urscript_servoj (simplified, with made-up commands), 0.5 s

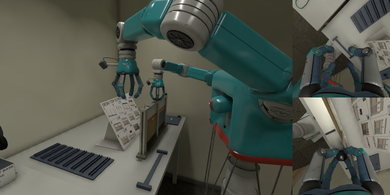R joints 81 71 -62 112 -80 96 -41, 430 -278 276, 1 0 -100, 18 -98 0, 21, tips 0 -16 122, 17 0 122, 0 18 122, -17 0 122. L joints 116 48 -90 81 -61 91 48, 500 152 372, 0 0 -100, 99 -11 0, 50, tips 0 32 123, 32 0 123, 0 -32 123, -32 0 123. Torso joints 398. Base. Camera 335 708 477, 16 -97 -19, -98 -17 3
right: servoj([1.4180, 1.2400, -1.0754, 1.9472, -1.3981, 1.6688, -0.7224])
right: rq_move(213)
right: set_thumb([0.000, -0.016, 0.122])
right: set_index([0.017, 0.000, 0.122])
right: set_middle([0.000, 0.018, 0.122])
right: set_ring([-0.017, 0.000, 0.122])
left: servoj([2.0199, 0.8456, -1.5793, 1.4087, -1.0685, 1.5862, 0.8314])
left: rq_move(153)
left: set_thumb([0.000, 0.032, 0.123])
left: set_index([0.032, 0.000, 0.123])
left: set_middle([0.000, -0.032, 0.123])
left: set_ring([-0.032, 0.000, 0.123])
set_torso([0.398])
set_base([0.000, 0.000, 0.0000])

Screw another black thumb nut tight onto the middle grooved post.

right: servoj([1.4692, 1.2578, -1.1401, 1.9426, -1.3700, 1.6387, 0.3435])
right: rq_move(243)
right: set_thumb([0.000, 0.000, 0.112])
right: set_index([-0.009, 0.000, 0.106])
right: set_middle([0.000, -0.008, 0.107])
right: set_ring([0.008, 0.000, 0.107])
left: servoj([2.0219, 0.8462, -1.5788, 1.4105, -1.0678, 1.5871, 0.8334])
left: rq_move(154)
left: set_thumb([0.000, 0.031, 0.123])
